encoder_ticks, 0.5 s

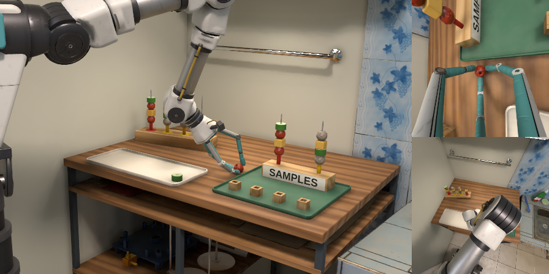R joints 26 114 -92 123 31 -59 -20, 106 -766 18, -21 -63 -75, 23 71 -67, 25, tips 0 -19 199, 16 10 199, -15 9 198. Torso joints 329. Base. Camera -1031 156 501, 79 -56 -26, -57 -82 2
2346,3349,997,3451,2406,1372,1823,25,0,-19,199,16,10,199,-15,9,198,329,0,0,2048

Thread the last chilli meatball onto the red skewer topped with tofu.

2351,3400,1058,3478,2483,1366,1770,10,0,-15,198,9,5,197,-9,5,196,329,0,0,2048
